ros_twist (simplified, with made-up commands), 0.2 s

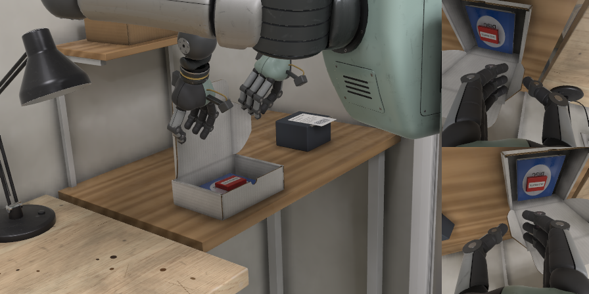R 635 -24 190, 27 31 -91, -36 91 20, 26, tips 0 -23 145, 23 21 146, 0 21 147, -23 21 147. L 553 194 191, 41 -4 -91, -34 92 -19, 26, tips 0 22 145, 23 -21 146, 0 -21 146, -23 -21 146. Base. Camera -717 738 616, 85 -41 -32, -45 -89 -6

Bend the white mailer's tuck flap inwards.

right_twist: {linear: {x: 0.001, y: 0.002, z: -0.001}, angular: {x: 0.00, y: 0.00, z: 0.00}}
right_gripper: {position: 0.026}
right_thumb: {thumb_x: 0.000, thumb_y: 0.000, thumb_z: 0.000}
right_index: {index_x: 0.000, index_y: 0.000, index_z: 0.000}
right_middle: {middle_x: 0.000, middle_y: 0.000, middle_z: 0.000}
right_ring: {ring_x: 0.000, ring_y: 0.000, ring_z: 0.000}
left_twist: {linear: {x: -0.001, y: 0.002, z: 0.000}, angular: {x: 0.00, y: 0.00, z: 0.00}}
left_gripper: {position: 0.026}
left_thumb: {thumb_x: 0.000, thumb_y: 0.000, thumb_z: 0.000}
left_index: {index_x: 0.000, index_y: 0.000, index_z: 0.000}
left_middle: {middle_x: 0.000, middle_y: 0.000, middle_z: 0.000}
left_ring: {ring_x: 0.000, ring_y: 0.000, ring_z: 0.000}
cmd_vel: {linear: {x: 0.000, y: 0.000}, angular: {z: 0.00}}
